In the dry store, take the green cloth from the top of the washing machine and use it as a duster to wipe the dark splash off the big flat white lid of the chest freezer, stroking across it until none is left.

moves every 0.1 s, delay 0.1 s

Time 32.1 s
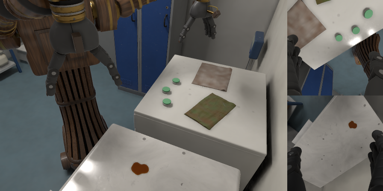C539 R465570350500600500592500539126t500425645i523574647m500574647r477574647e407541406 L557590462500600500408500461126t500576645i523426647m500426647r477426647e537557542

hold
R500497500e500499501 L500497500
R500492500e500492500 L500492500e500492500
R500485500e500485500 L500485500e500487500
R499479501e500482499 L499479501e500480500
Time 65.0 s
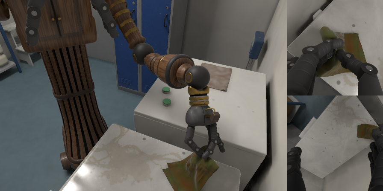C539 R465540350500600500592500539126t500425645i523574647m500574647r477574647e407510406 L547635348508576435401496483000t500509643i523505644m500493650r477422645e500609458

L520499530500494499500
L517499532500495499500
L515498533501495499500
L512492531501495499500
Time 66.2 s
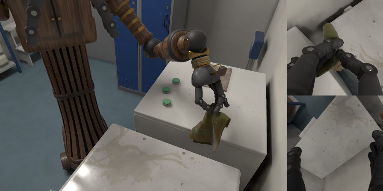C539 R465540350500600500592500539126t500425645i523574647m500574647r477574647e407511406 L558617377525576440408500461000t500509643i523505644m500493650r477422645e512614481

hold
hold
hold
hold
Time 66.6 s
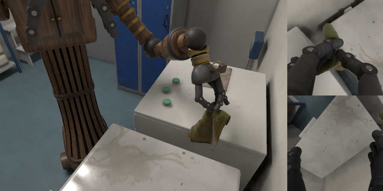C539 R465540350500600500592500539126t500425645i523574647m500574647r477574647e407511406 L558616378526576440408500461000t500509643i523505644m500493650r477422645e513613482

hold
hold
hold
hold
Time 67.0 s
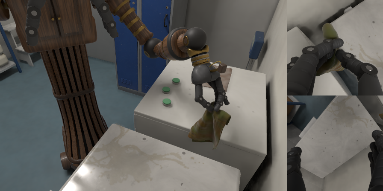C539 R465540350500600500592500539126t500425645i523574647m500574647r477574647e407511406 L558616378526576440408500461000t500509643i523505644m500493650r477422645e513613482

hold
hold
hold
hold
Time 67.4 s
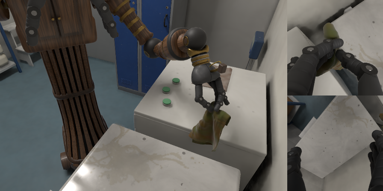C539 R465540350500600500592500539126t500425645i523574647m500574647r477574647e407511406 L558616378526576440408500461000t500509643i523505644m500493650r477422645e513613482

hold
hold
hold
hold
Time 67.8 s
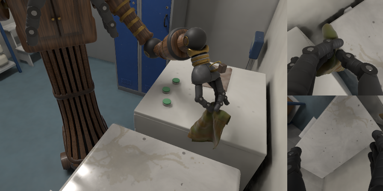C539 R465540350500600500592500539126t500425645i523574647m500574647r477574647e407511406 L558616378526576440408500461000t500509643i523505644m500493650r477422645e513613482

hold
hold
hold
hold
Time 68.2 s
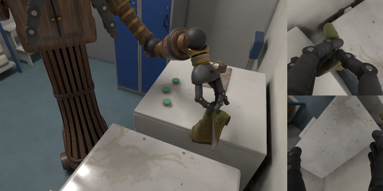C539 R465540350500600500592500539126t500425645i523574647m500574647r477574647e407511406 L558616378526576440408500461000t500509643i523505644m500493650r477422645e513613482

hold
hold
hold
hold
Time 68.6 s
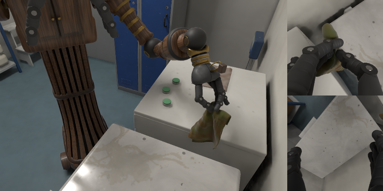C539 R465540350500600500592500539126t500425645i523574647m500574647r477574647e407511406 L558616378526576440408500461000t500509643i523505644m500493650r477422645e513613482

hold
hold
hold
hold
